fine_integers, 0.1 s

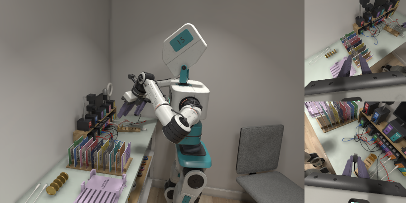R 370 -323 184, 43 37 -82, 65 -76 0, 18. L 408 213 370, 47 -33 -82, -57 -82 0, 30. Base. Camera 255 1263 767, 0 -96 -29, -100 -1 5
37025,-32330,18426,-26382,-9849,-8299,1781,40783,21264,36981,27063,-8513,8555,3007,0,0,0

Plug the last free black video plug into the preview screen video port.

40045,-31300,19326,-27486,-7737,-8641,0,40789,21264,36969,27055,-8516,8551,3007,2,-2,-2
